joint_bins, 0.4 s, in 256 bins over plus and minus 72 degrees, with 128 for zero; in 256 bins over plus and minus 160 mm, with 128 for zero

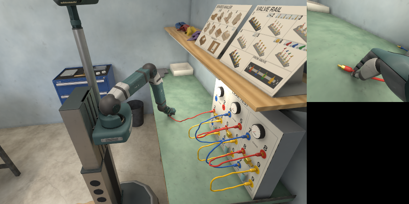R joints -46 69 98 -30 38, 449 451 16, -12 40 -91, 96 29 0, 0, tips 16 35 125, 16 55 126, 6 44 74. Torso joints 780. Base. Camera 264 -769 909, 3 86 -52, 100 -7 -6

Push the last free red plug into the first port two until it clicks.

129 138 132 93 165 0 129 135 125 129 120 125 128 128 126 128 128 128 128
